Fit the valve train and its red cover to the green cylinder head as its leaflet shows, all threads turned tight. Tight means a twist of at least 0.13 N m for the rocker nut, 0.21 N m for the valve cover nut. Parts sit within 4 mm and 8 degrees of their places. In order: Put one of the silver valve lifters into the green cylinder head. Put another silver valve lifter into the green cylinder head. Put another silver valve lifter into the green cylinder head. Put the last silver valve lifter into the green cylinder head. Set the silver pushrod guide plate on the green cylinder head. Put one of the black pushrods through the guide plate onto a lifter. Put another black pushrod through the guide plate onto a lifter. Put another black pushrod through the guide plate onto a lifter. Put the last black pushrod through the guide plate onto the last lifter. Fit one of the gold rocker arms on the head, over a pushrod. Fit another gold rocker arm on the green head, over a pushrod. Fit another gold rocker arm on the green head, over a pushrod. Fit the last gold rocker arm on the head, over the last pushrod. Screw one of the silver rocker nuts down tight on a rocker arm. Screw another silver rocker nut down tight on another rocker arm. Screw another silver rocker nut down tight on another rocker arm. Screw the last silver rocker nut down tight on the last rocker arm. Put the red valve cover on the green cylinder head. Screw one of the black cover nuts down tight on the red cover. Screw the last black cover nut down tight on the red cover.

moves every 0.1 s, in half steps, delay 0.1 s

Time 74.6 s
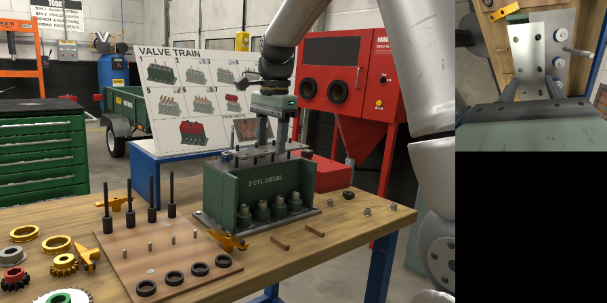C515 R528550442500600500444500583058e546455361

R500524500
R500524500
R500520500
R500516500
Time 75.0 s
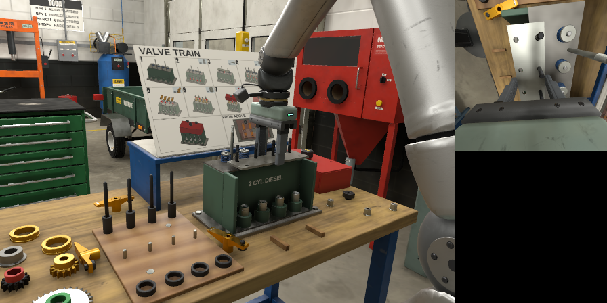C515 R528556442500600500444500583058e546456363

R500508500
R500504500500502500510
R500500500500502500508
hold
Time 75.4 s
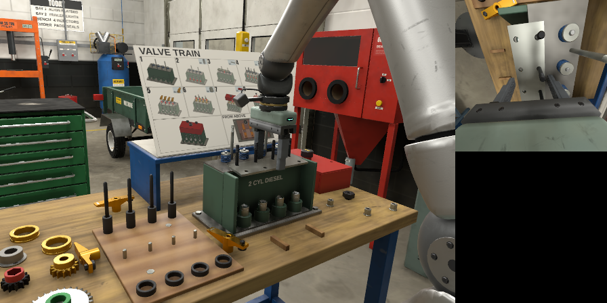C515 R528558443500600500445500583067e545457364

hold
R498498499
R498480499
R500458500
R501444498e501490478
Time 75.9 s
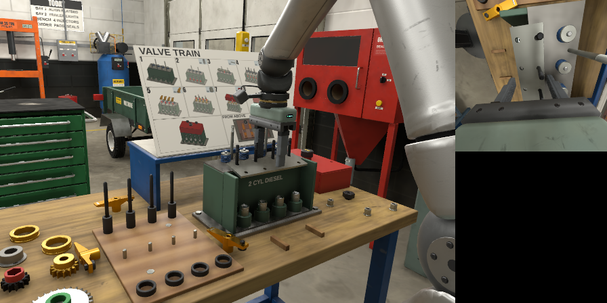C515 R528554442500600500445500583066e545456363

R497444498500502500496
R480450487500514500500
R461458475500530500490
R441466465500546500500
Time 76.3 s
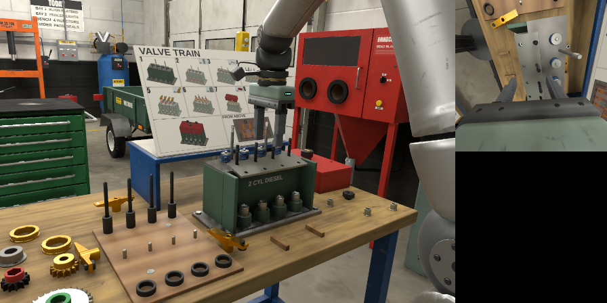C515 R525543440500600500451500587054e546454358

R428474460500556500493
R420488466500560500500
R417502477500564500493
R413518492499564502500
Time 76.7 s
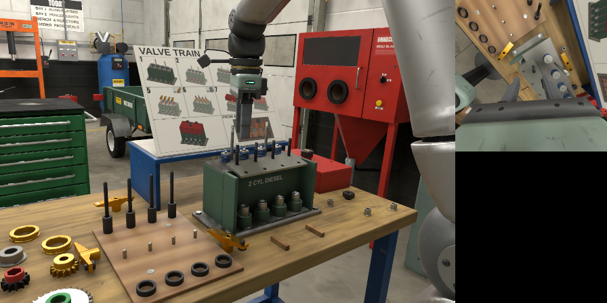C515 R508538433500600501493499600040e542453353

R410528499499560502493
R411538508500558500500
R413544514500556500494
R417546517499554502500
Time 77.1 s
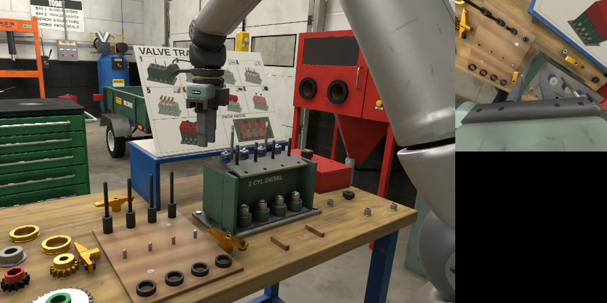C515 R488545433501600500538499592027e531458357

R421546518499554502496
R436536514502546501500
R454526510502532501500
R476512505502516501500
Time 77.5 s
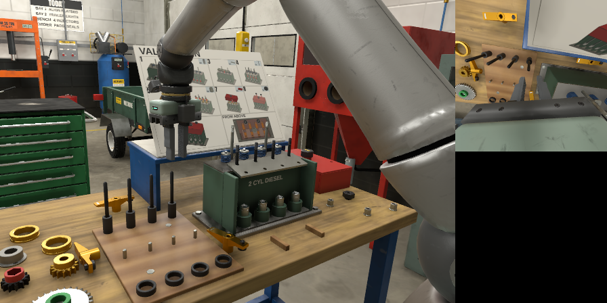C515 R473554437500600500569500572023e518467363

hold
hold
R502500501
hold
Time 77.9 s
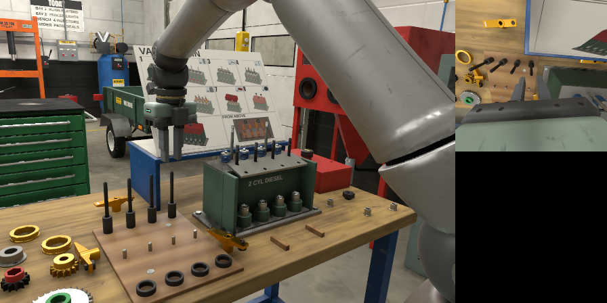C515 R471555437500600500572500569023e516469363

hold
R500516500
R502530501
R502536501e488510503
R500534500
